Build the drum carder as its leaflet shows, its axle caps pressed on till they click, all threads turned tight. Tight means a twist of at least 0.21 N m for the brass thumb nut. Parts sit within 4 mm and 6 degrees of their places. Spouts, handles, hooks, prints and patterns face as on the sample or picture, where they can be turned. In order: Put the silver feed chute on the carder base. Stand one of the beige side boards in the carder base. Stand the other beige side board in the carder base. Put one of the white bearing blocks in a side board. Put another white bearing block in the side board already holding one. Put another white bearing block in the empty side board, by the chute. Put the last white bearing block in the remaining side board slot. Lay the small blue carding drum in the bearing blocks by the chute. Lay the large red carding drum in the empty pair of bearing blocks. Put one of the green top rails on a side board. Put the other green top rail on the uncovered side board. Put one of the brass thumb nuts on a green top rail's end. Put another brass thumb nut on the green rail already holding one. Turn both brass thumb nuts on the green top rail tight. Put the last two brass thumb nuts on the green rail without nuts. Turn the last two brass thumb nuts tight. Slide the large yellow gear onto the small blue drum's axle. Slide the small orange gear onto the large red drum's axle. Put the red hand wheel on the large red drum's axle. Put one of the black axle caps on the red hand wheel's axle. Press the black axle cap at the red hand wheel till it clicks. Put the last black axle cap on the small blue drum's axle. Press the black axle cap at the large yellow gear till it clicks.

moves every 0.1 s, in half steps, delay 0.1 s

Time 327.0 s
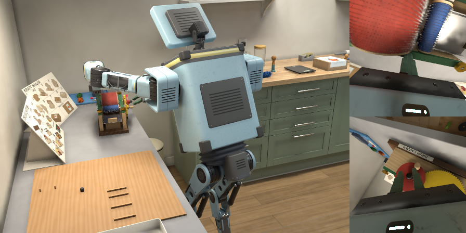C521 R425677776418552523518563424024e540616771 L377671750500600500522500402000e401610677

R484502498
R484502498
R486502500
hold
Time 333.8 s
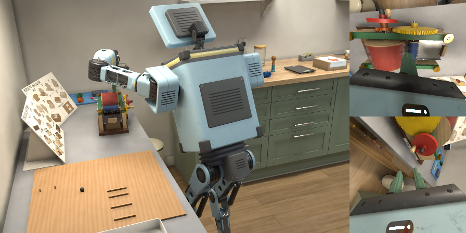C521 R453671772428567519438426527029e568643777 L403654751500600500502500400000e401600674

R514512492472524505500
R516514493472524505500
R516514493473526504500
R516514493473526504500
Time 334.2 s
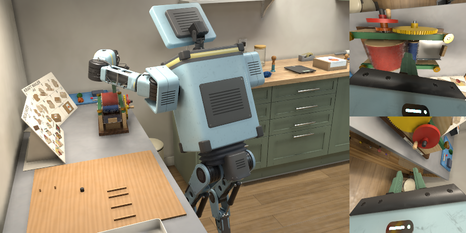C521 R456674770430569518450434556029e570648776 L403654751500600500502500400000e401600674

R516514493475526505500
R514514494475526505500
R514512494473526504500
R516514493473526504500
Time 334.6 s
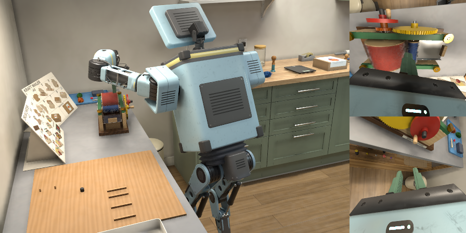C521 R460676769431570518465446576029e572654773 L403654751500600500502500400000e401600674

R516514493473526504500
R516514493473526504500
R514512494475526505500
R516516493476526504500
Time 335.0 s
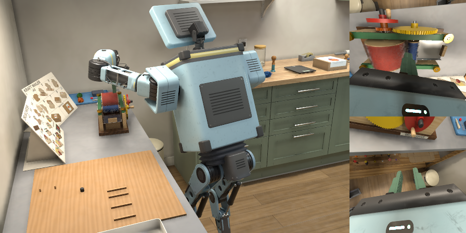C521 R463679768432571517480460589029e574660770 L403654751500600500502500400000e401600674

R516514493475526503500
R516514493473526504500
R514514494473526504500
R516514496475528503500
